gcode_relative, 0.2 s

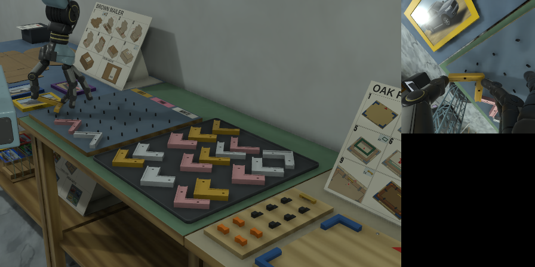R 332 579 78, -23 -9 -97, 92 -35 -18, 72, tips 0 -56 179, 30 118 160, 0 39 179, -30 72 184. Base. Camera 117 -1204 693, 36 85 -40, 92 -39 1

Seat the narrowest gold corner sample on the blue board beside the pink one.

G91 G1 X0.0 Y0.0 Z0.0 A0.0 B0.0 C0.0 S56.8
M100 (thumb) 0.0 -3.8 -2.0
M100 (index) 0.0 -16.0 8.7
M100 (middle) 0.0 2.3 0.0
M100 (ring) 0.0 26.6 -13.4
